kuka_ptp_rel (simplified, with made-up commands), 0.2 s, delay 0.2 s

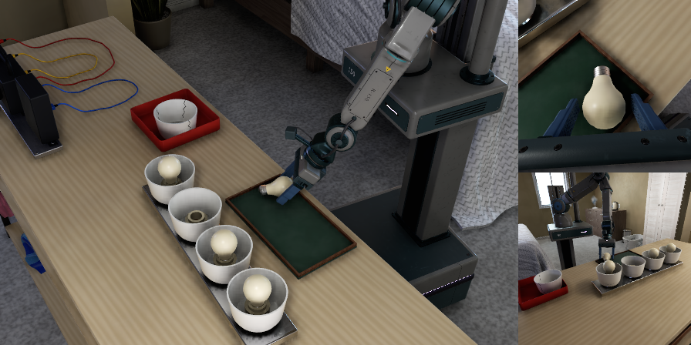R joints -61 56 -29 119 -95 10 -10, 506 184 29, 50 -29 -82, -51 -86 -1, 73. Torso joints 591. Camera 1050 1221 1087, -32 -69 -65, -91 42 0

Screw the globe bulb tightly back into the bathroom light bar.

PTP_REL {A1 0.00, A2 0.06, A3 -0.01, A4 -0.08, A5 0.26, A6 -0.02, A7 -0.23}
GRIP(50.5)
